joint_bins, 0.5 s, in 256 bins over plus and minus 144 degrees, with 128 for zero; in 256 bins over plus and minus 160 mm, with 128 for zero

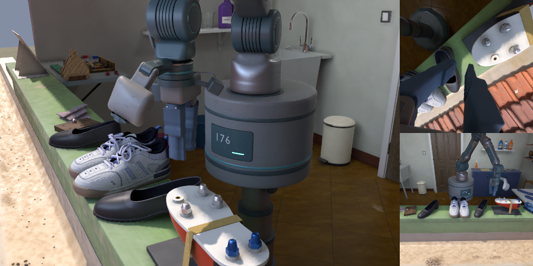R joints -14 31 109 0 40 91, 530 128 187, 0 0 -100, 97 23 0, 23. Torso joints 327. Base. Camera 1060 598 470, -74 -59 -33, -62 79 -1

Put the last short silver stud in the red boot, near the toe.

142 123 138 128 123 114 65 128 128 128 128
